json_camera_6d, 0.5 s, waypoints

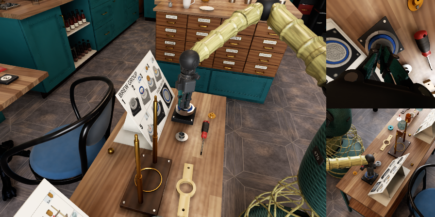R 101 -27 1045, -4 77 63, 39 60 -70, 9. Camera 718, 3 -78 -63
{"arm": {"position": [0.101, -0.027, 1.045], "rotation": [0.921, -0.215, 0.326, 0.388, 0.595, -0.704], "gripper": 0.009}}

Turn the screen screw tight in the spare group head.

{"arm": {"position": [0.102, -0.031, 1.051], "rotation": [0.931, 0.259, -0.258, -0.363, 0.578, -0.730], "gripper": 0.000}}
